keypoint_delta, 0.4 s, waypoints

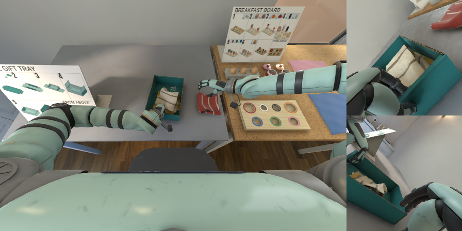R 159 481 363, -36 91 20, -79 -41 46, 47, tips 13 9 105, 18 69 106, 3 69 106. L -59 553 266, 2 100 9, -15 9 -98, 4, tips 14 -30 104, 19 -47 105, 4 -47 106. Base. Head 0 60. Camera 1403, 0 90 43, 100 0 0

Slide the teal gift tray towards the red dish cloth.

R500500500i500500500m500500500 L500500500499501495500500504t500502500i500497500m500498500 B500500500
